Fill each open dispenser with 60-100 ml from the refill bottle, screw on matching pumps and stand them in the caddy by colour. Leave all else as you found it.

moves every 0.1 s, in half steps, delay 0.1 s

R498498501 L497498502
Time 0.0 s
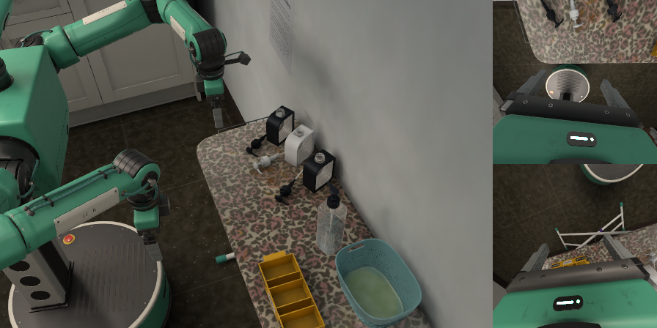C545 R429722418500600500486500599110e365648352 L459718519500600500514500401110e415676600

R498492501 L498492501
R497478502e504480502 L498480501e500484497
R497462502e504462502 L498462501e502466499
R497448502e504450502 L497448502e502454499
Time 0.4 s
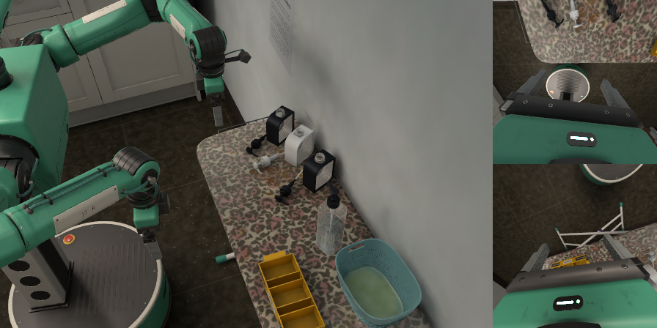C545 R429720418500600500486500599110e365646352 L459715519500600500514500401110e415674599

R496444501e502450503 L497444502e500452497
R498448501e502452503 L497448502e500454497
R498456501e504456502 L498458501e500460497
R498464501e506460501 L498466501e502464499
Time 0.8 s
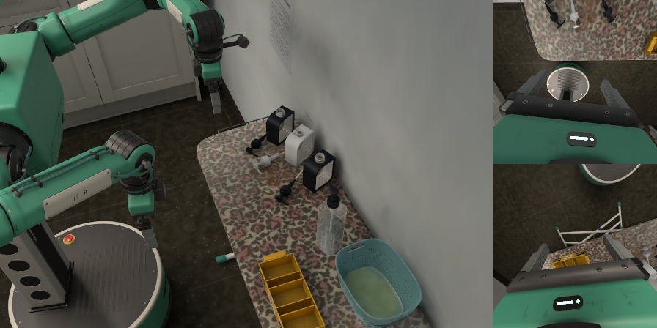C545 R429709418500600500486500599110e365636352 L459704519500600500514500401110e415664599

R498474501e508464501 L498476501e502472499
hold
hold
L497498502
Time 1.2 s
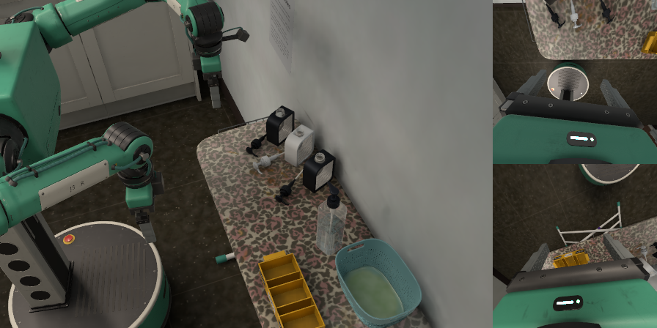C545 R429705418499600500486500599110e365630352 L459701519500600500514500401110e415658599

hold
hold
B502498502
B509491509
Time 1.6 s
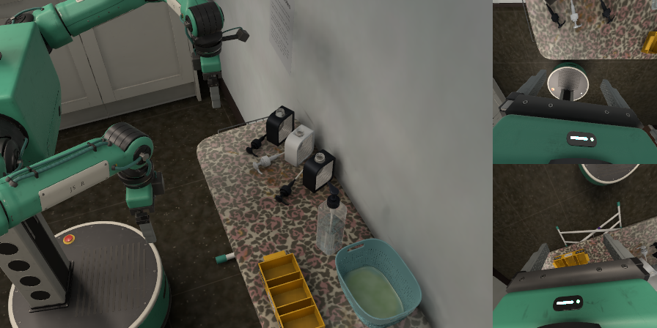C545 R429705418500600500486500599110e365630352 L459700519500600500514500401110e415658600

B520480520
R503502498 B531470531
B538463538
B542460542
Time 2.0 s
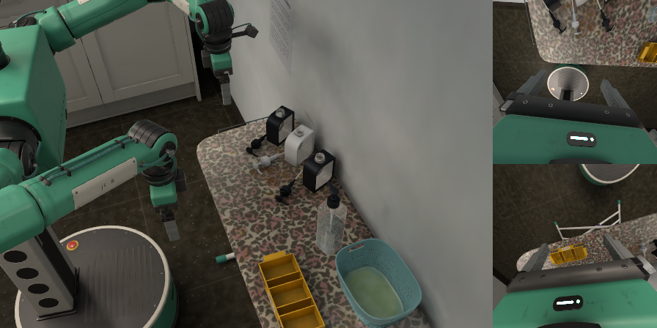C545 R444705418500600500480500598110e382630349 L468700521500600500520500402110e418658598

B542460542
B538464538
B530470531
B520480521
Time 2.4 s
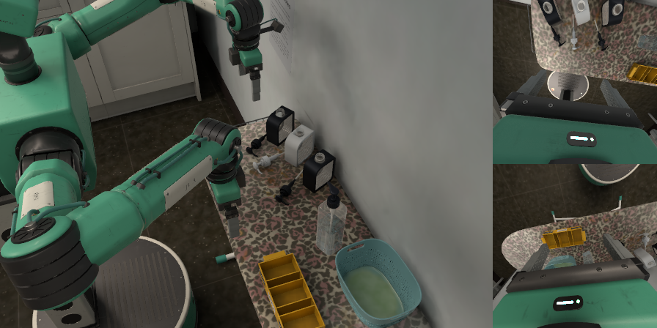C545 R472705420499600500469500595110e418630344 L484701525500600500531501405110e425658596

B509491510
hold
hold
hold
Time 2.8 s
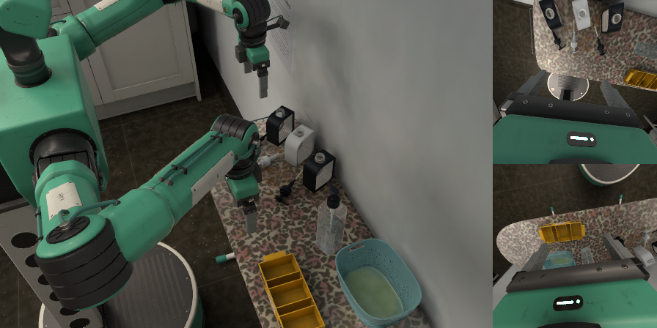C545 R477704422500600499466500594110e429630343 L485700527500600500534500406110e426658596

hold
hold
hold
hold
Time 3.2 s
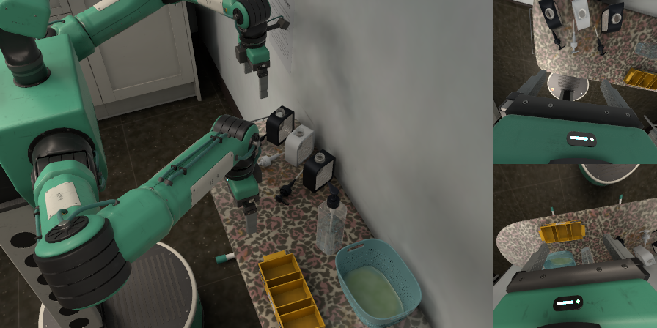C545 R478705421499600500466500594110e429630343 L487701526500600500534500406110e427658596

hold
hold
hold
hold
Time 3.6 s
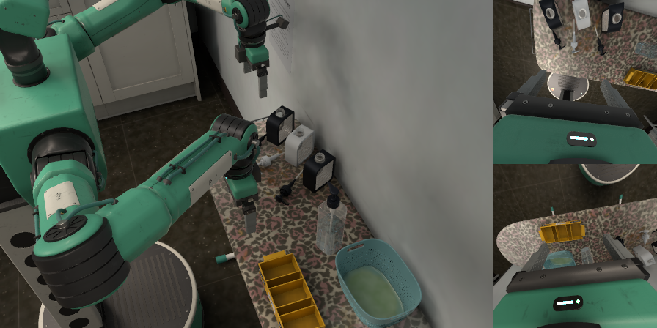C545 R477705421500600500466500594110e429630343 L486700526500600500534500406110e426658596

R500500500500500497500
R506502495499500496500
R513504490500498493500
R521506484500498490500e495504494
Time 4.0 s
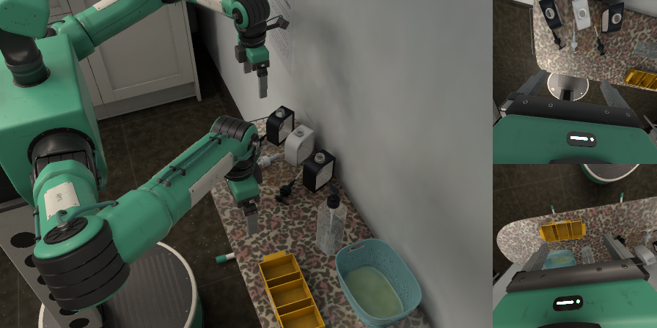C545 R479706420502600500466501594110e429631343 L486700526500600500534500406110e426658596

R527510480501498484500e492508493
R535512476498496481500e492510489
R538514474499494478500e492514489
R544514469499494476500e488516487
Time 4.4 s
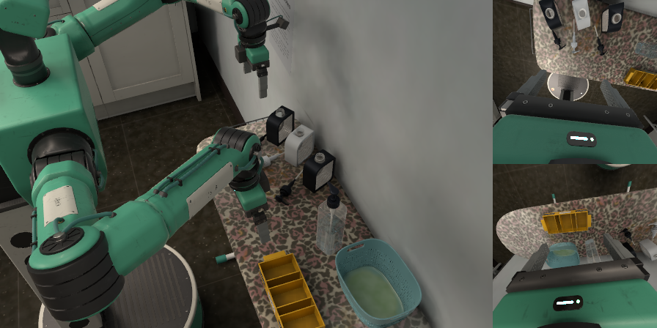C545 R486708416513599500464505593110e427633341 L486700526500600500534500406110e426658596

R548516467498492474500e486520485
R551518464496490471500e488524484
R552518463494486469500e487528482
R554518465493484468500e488532481
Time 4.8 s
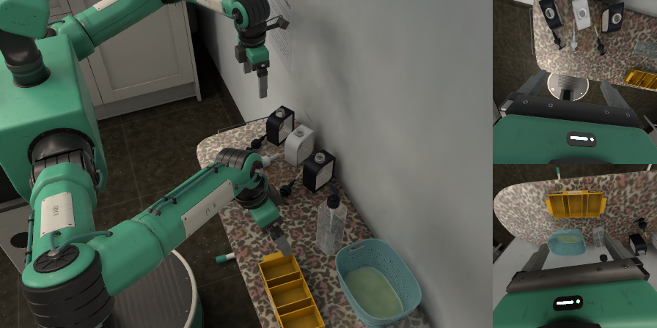C545 R497712408532595500460514590110e424637337 L486700526500600500534500406110e426658596

R553518468492482466500
R551520472491478464500
R549520476491474464500e488542481
R545520484488470464500e493552480
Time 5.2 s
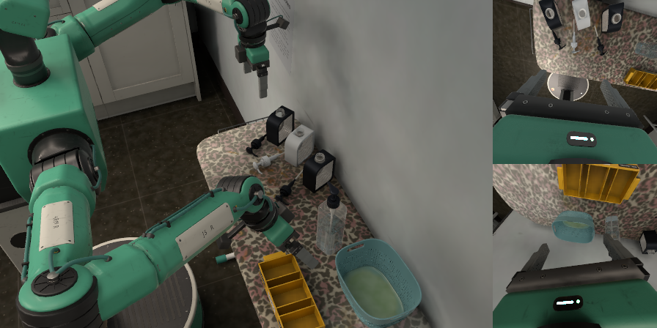C545 R509717401553585501452529583110e421644333 L486700526500600500534500406110e426658596

R541520492484468465500e496554481
R536520498481466464500e499556486
R532522506479462466500e500556487
R526520515476460465500e500556487
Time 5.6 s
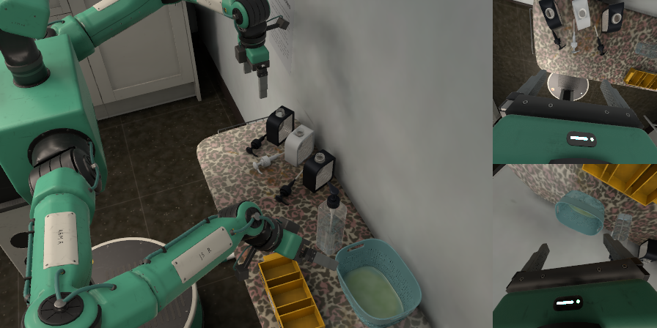C545 R519723399574567509443554562110e419656329 L486700526500600500534500406110e426658596

R521522522472460466500e510556493
R516524528469458466500e512552496
R511526532466456465500e509552496
R508528534462456466500e510554497
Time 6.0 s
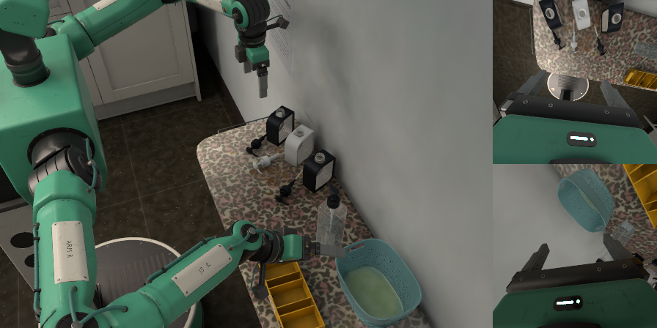C545 R523729404583551520445578529110e420667327 L486701526500600500534500406110e426658596

R506526535458458464500
R506526531455462464500
R506524528452464463500
R508522527451468462500
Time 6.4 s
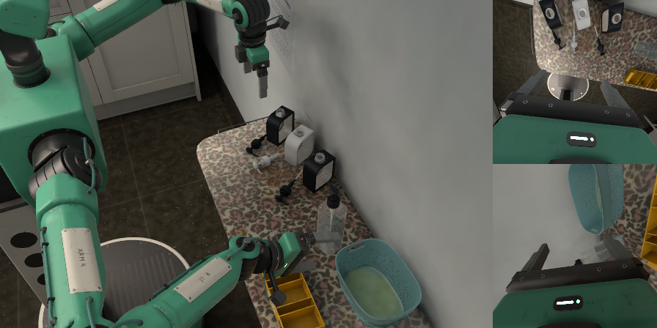C545 R525734409587539530461592493110e423673328 L486700526500600500534500406110e426658596

R508520524449470458500
R510516523448472457500
R507514522450474457500e522532509
R502514526452474459500e526526511
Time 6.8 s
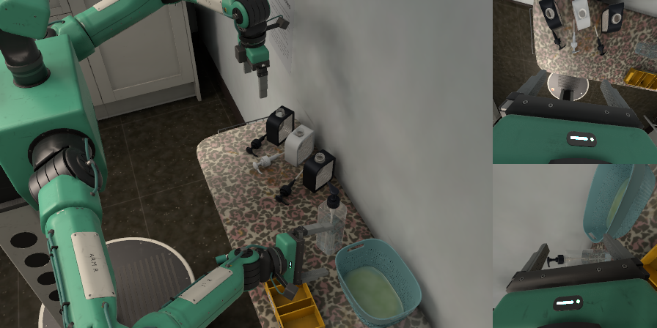C545 R527739414589526537494588453110e427681329 L486700526500600500534500406110e426658596

R502510529453476458500e530520513
R498510531455476456500
R491510534457476460500
R487514532460478463500
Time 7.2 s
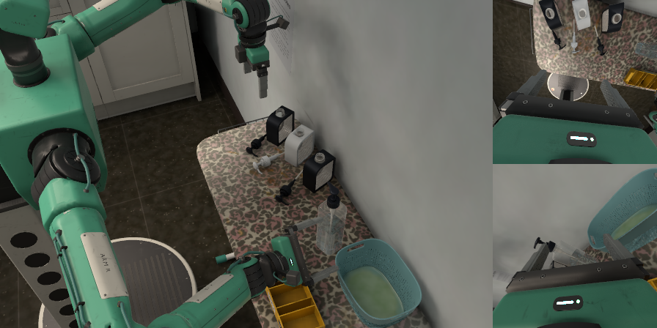C545 R527742421587511548532560427110e432686332 L486700527500600500534500406110e426658596

R485510534464478465500e521514512
R484510535468478467500e524506512
R482510533472478469500
R480512530474480472500
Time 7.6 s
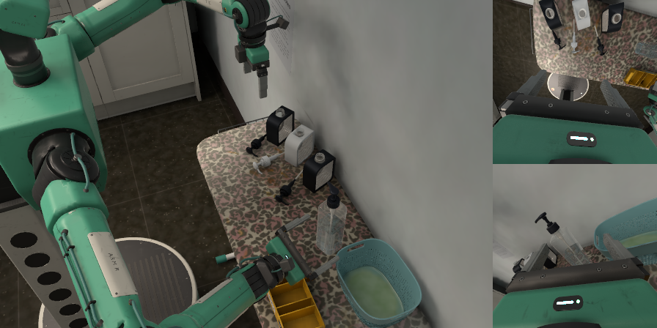C545 R524745428580504559556531423110e436689335 L486700526500600500534500406110e426658596

R480512527476484475500
R481508524480486477500e517504510
R483508520483486480500
R488504517487488482500
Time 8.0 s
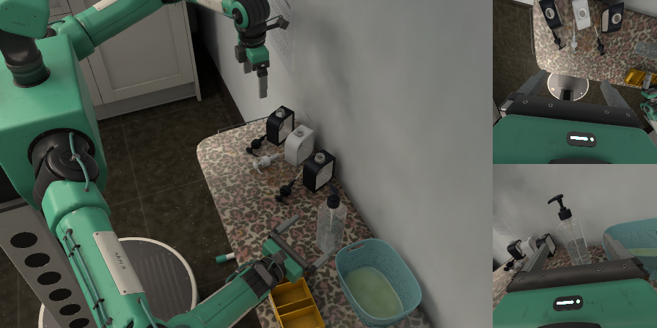C545 R521748432574501567566511426110e438690336 L486700526500600500534500406110e426658596

R488504514489492488500
R490502510494494492500
hold
hold
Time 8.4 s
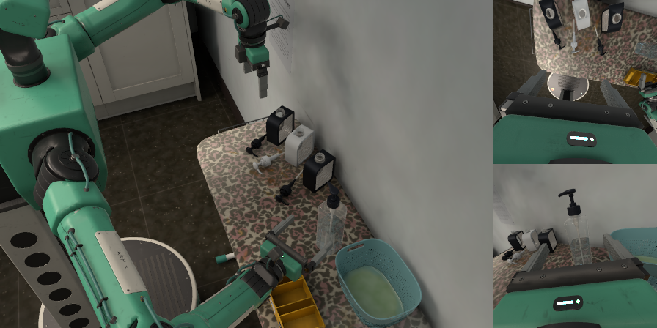C545 R519749435570500571571500430110e439690337 L486700526500600500534500406110e426658596

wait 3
R494496502
hold
R497496502
hold
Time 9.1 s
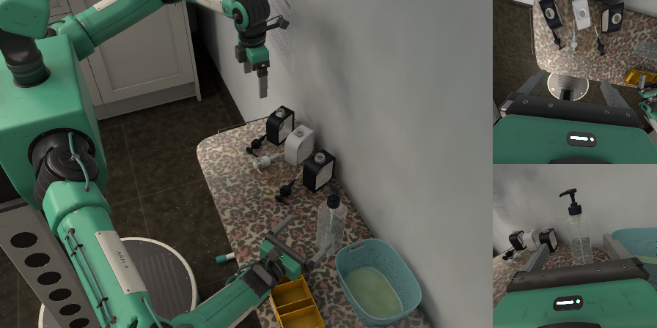C545 R519749435570500571571501430110e439691337 L486700526500600500534500406110e426658596

hold
R509498508497502500480
R523502520497504500500
R545504536499506498500
R562508549499508498500
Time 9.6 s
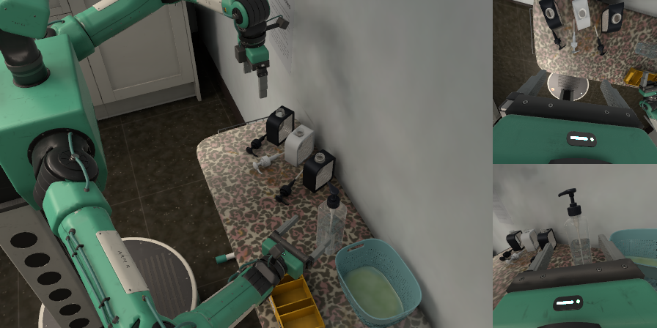C545 R522749438572500570570500428090e443693340 L486700526500600500534500406110e426658596

R566504555499508498500e560528550
R561502554
R547498542
R530498527498502501460
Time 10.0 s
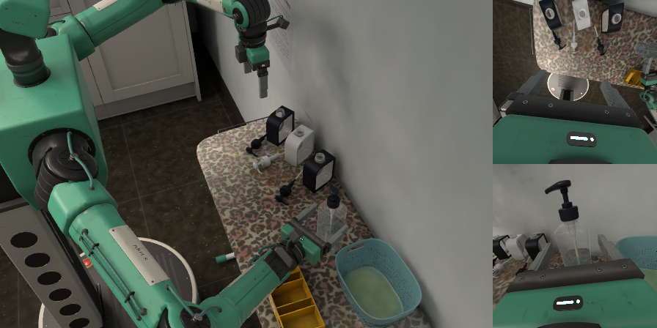C545 R536751449574500567567499426090e454698349 L486701527500600500534500406110e426658596

R512496513500502500460
R501496504500500500469
hold
hold
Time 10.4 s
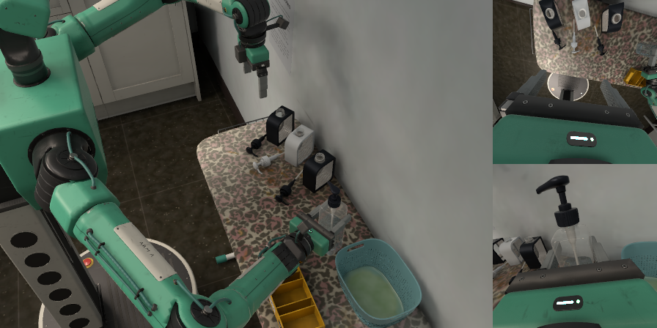C545 R539750451575500566566499425056e455699350 L486700526500600500534500406110e426658596

hold
R497496502
R497482502500500500504
R496464505 L497498500500502500460
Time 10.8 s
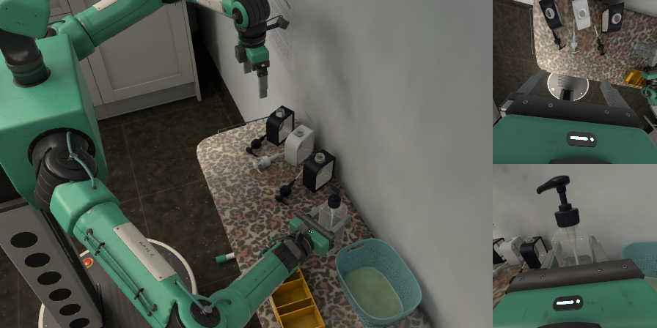C545 R539750451575500567567499425056e455699350 L486700526500600500534500406110e426658596

R489436516 L499502496500514500460
R478420534 L502504489500528500460
R461436562 L505508484500540500477
R448470584499498498500e530508530 L508510481499548498500
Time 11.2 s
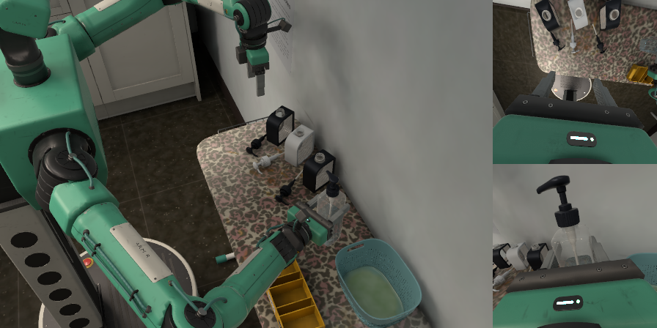C545 R537740454575501566566500425056e454696348 L487701525500600501524501403069e427659595

R442490596e542518546 L510514480499552498500
R442498599502496499500e544520549 L509512478500552500500
R439498598e546526558 L509512478500552500500
R439498596e545528564 L508510477500552500500
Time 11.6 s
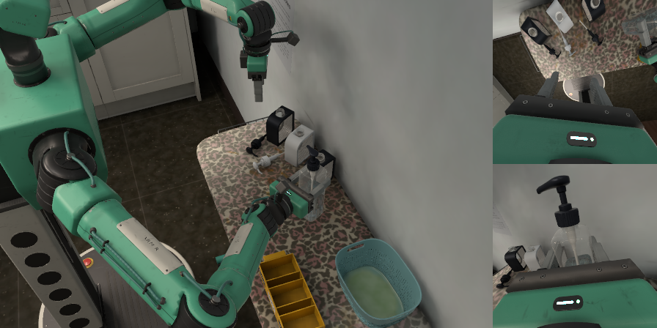C545 R526737473574500567567499426056e461698356 L489704521500600500488500401064e430661591

R439498596500498500500e544528569 L509512478499552498500
R440500597500496500500 L509510478499552498500
R440500597 L507510482500546500500
R442498596500496500500 L504508485500536500500
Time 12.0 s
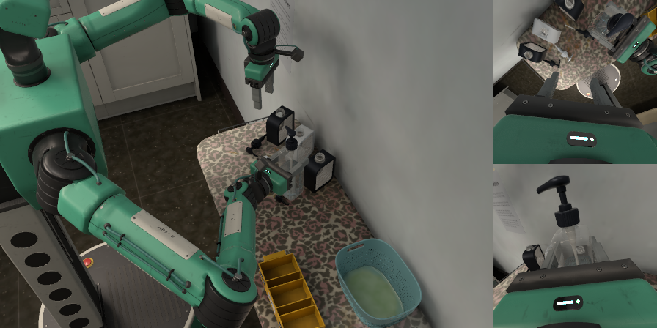C545 R514738493573500569569499427056e470704370 L492707516500600500452500412064e433664587

R442498593e534530589 L501504492500520500500
R445498586e529526588
R456498568e520522570
R471498544500498500500
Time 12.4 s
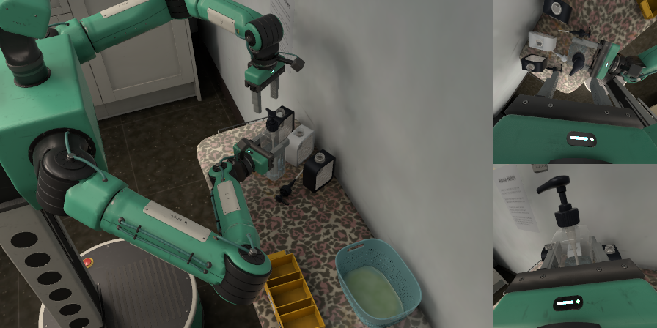C545 R502738513572501570570500428056e476711388 L493708514500600500438500422064e435665584

R486498521
R495496506
hold
hold
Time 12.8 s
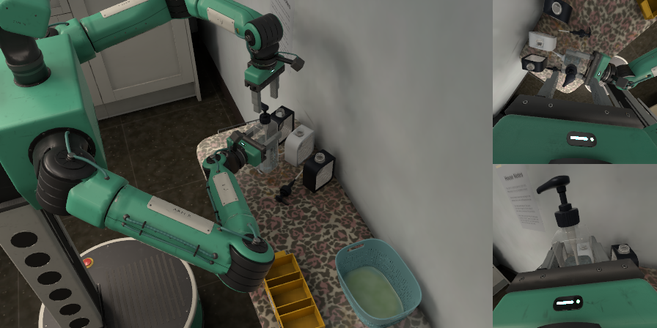C545 R499738519571501570570500429056e477713393 L493708514500600500438500422064e435664584

hold
hold
L496496501
L494496502
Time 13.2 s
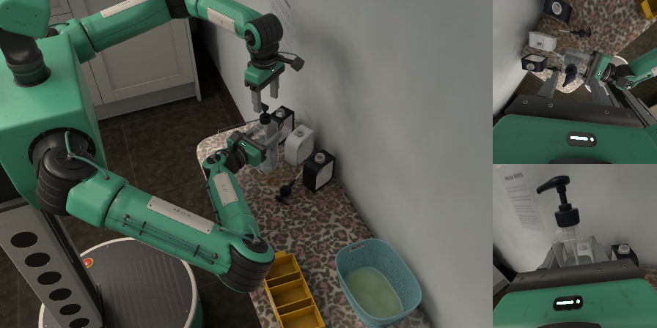C545 R499738519571501570570500429056e477713393 L493708514500600500438500422064e435664584

hold
hold
hold
L497508502
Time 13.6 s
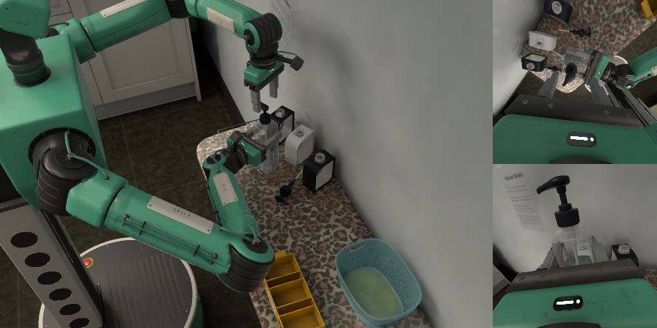C545 R499738519571501570570500429056e477713393 L493708514500600500438500422064e434664585

L496520505499502498500
L496540511499504498500
L496554515500506500500
L497560512
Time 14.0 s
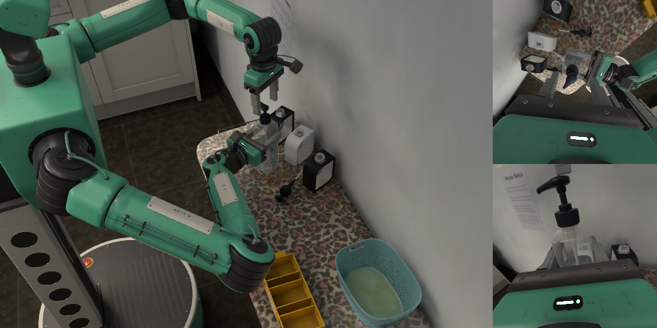C545 R499738519571501570570500429056e477713393 L493712515500600500437500422064e434667586

L496552508
L497540502
L498526501499500498460
L497514500499502498460
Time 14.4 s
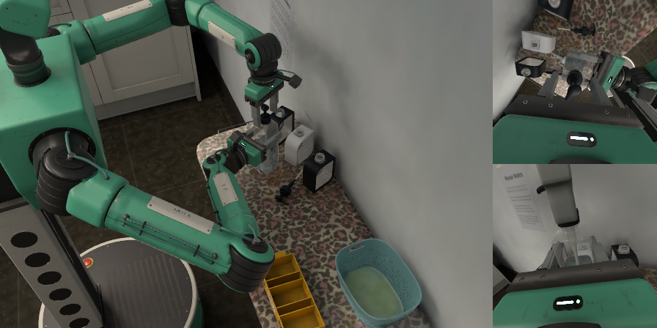C545 R499738519571501570570500429056e477713393 L493724517500600500435500424064e433673588

L496504501500500500460
L497498500500500500469
L497496500500492500500
L497496500500454500500
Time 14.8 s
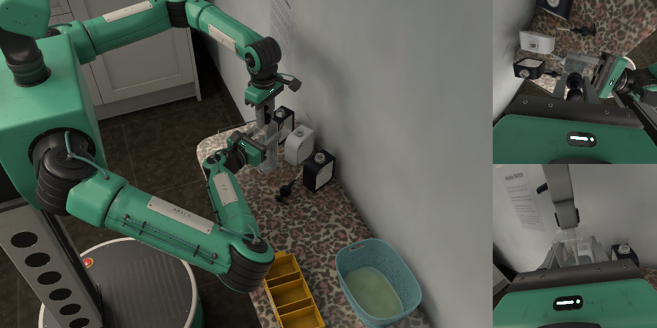C545 R499738519571501570570500429056e477713393 L492726517500600500435500424031e433674588

R497496500499502498500 L498498501500412500500
L498498501500390500500
L497498502500386500500
L497498500500386500500
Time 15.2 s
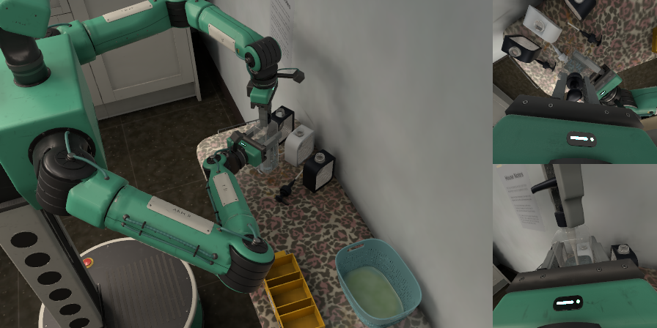C545 R499738519571501570570499429056e477713393 L493726517500600500481500402031e433674588

L497498500500386500500e502492496
L497498500500386500500
L497496500500386500500
L497496500500386500500
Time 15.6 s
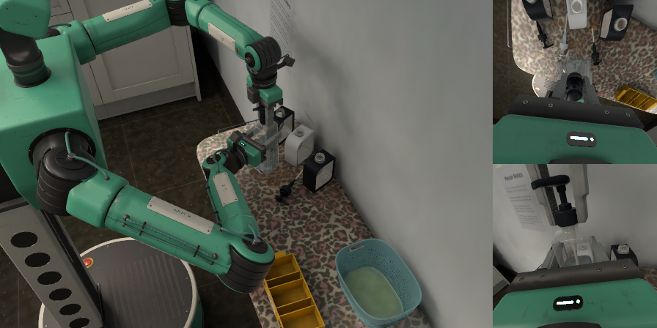C545 R499738519571501570570500429056e477713393 L492725517500600500559500420031e433673588

L499498498500386500500
R497498502 L499498498500386500500
L499498498500388500500
R495496504499500498500 L497498500499388498500
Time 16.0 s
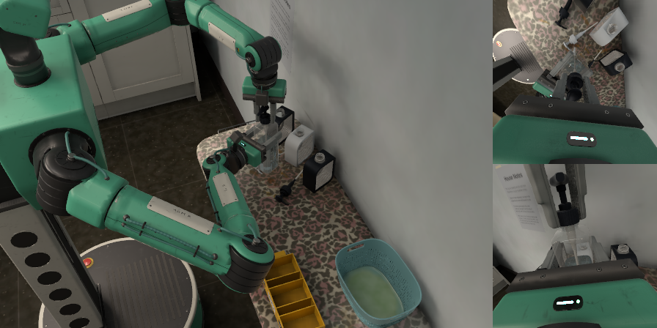C545 R499738519572500570570500428056e477714393 L492725517500600500599500489031e433672588

L497496500499386498500
L499496498500386500500
L499498498500386500500
R496498501 L499498498500386500500
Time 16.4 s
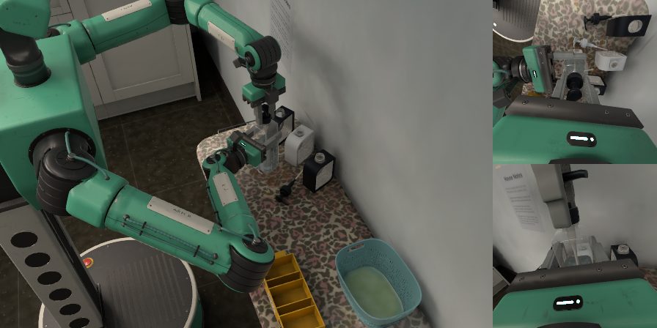C545 R499738519572500570570500428056e477714393 L492725517500600500576501565031e433671588

L499498498500386500500
L500498500500388500500
L500498500502386499500
L500498500502386499500
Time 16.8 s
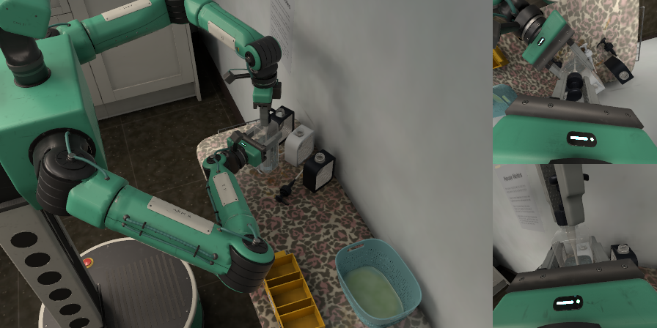C545 R499738519572501570570500428056e477714393 L492725517500600499494501600031e433670588

L500498500500386500500
L498496501500386500500
L498496501500386500500
L498498501501388502500e500488497
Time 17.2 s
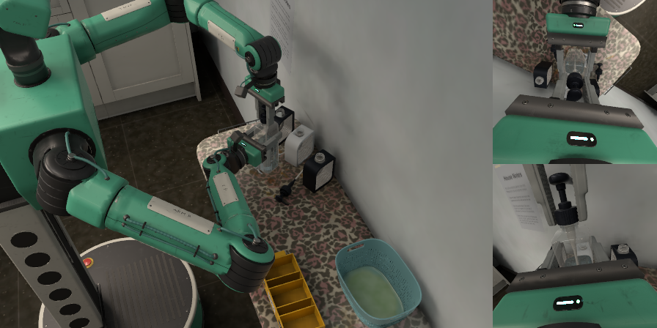C545 R499738519572501570570500428056e477713394 L492725517500600499429501571031e433670588

L498498501501388502500
L498498501501386502500
L498498501501394502540
L498498501501432502540
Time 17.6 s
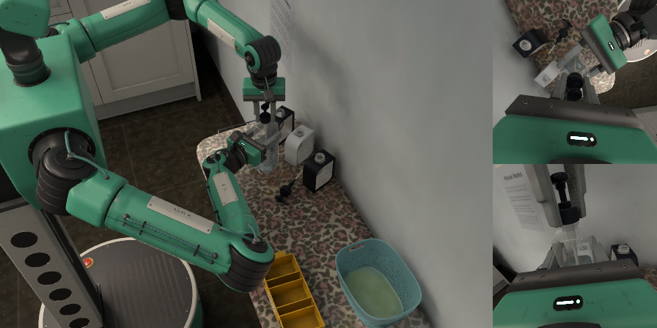C545 R499738519572501570570500428056e477713394 L492725517500600499400500496031e433667588

L498498501500474500540
L497498500500496500540
hold
hold
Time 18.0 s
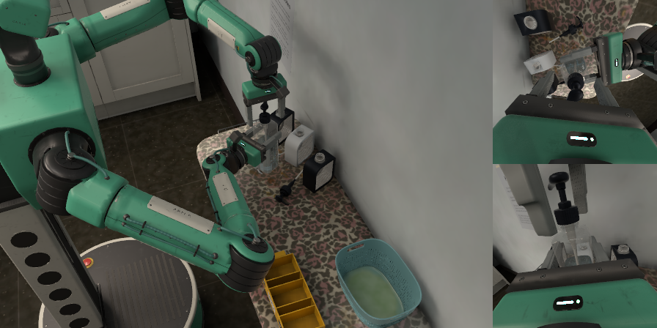C545 R499738519572500570570499428056e477713394 L492725517500600499406500467091e433667588

hold
hold
hold
hold
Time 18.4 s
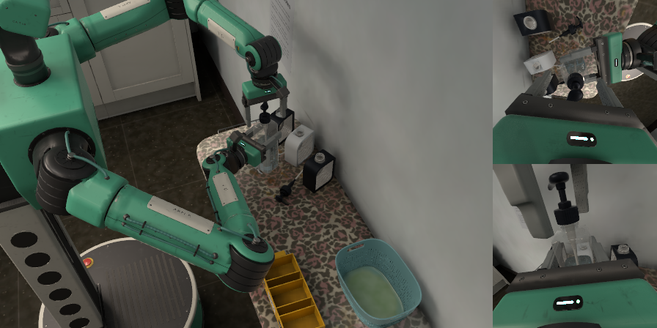C545 R499738519572500570570499428056e477713394 L492725517500600499406500467092e433667588

L496498501502546499500
L494498502502592499500
L496498501502612499500
L496498501500614500500
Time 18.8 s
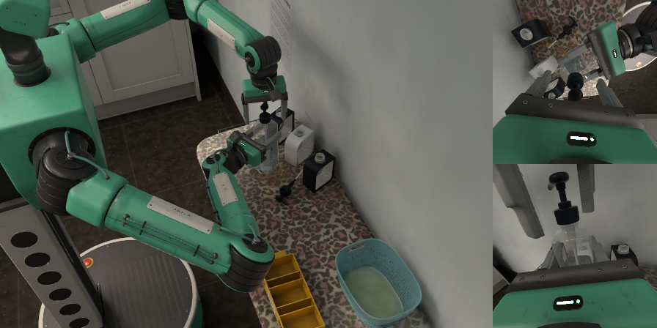C545 R499738519572500570570499428056e477713394 L492725517500600500400500498092e433667588

L497496500499614498500
L497498500499614498500
L497498500500614500500
L497498500500614500500
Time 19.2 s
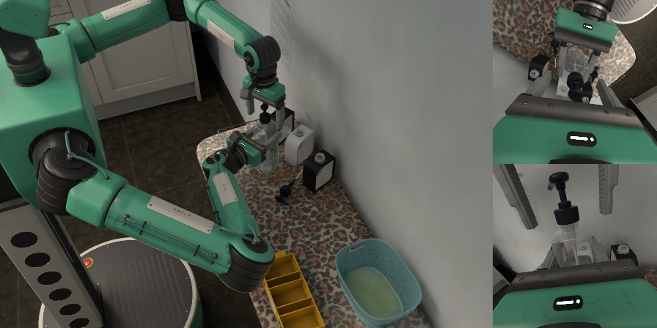C545 R499738519572500570570499428056e477713394 L492725517500600500431500572092e433669588

L498498501500614500500
L497498502499616498500
L496498501499616498500
L496498501500614500500
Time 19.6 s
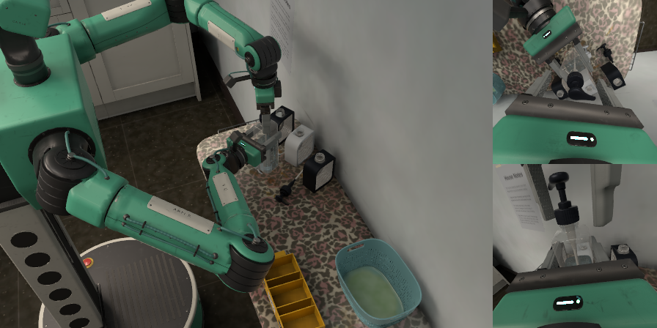C545 R499738519572500570570499428056e477713394 L492725517500600500518500598092e433671589

L497498500500614500500
L500498500500614500500
L498498501499614498500
L497498500499614498500
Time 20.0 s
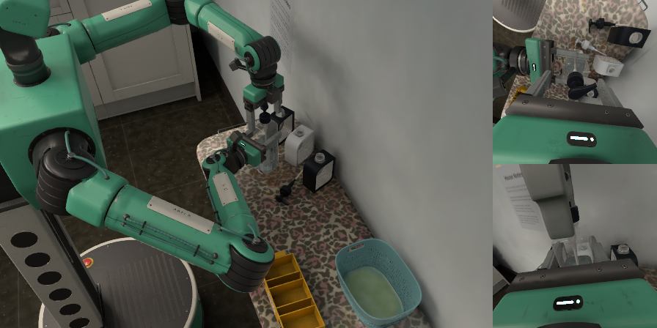C545 R499738519572500570570499428056e477713394 L492725517500600500584500554092e433672588

L496498501500614500500
L496498501500614500500
L498498501500614500500e502498496
L498498501500606500460
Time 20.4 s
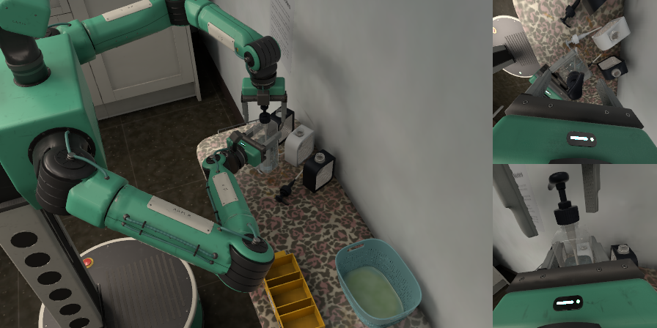C545 R499738519572500570570499428056e477713394 L492725517500600500599500484092e433673588

L497496500500570500460
L497496500499528498460
L497498500499504498460
L497498502500498500461
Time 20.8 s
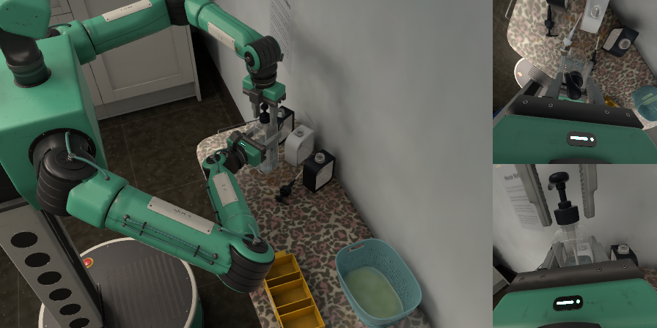C545 R499738519572500570570499428056e477714394 L492725517500600500578500437039e433672588

hold
L498498501500492500500
L497498500500458500500
L497498500500418500500
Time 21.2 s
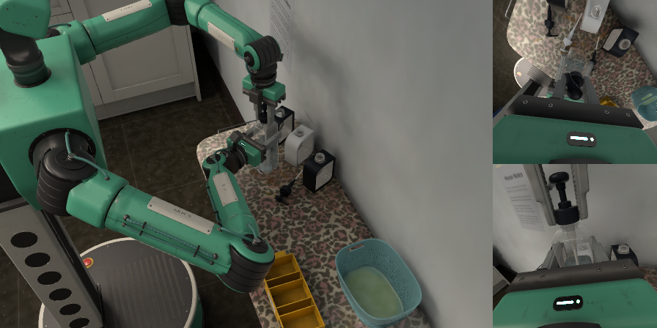C545 R499738519572501570570499428056e477714394 L492725517500600500579500439031e433672588

L497498500502398499500
L498498501500394500500
L498498501500394500500
L497496502500394500500
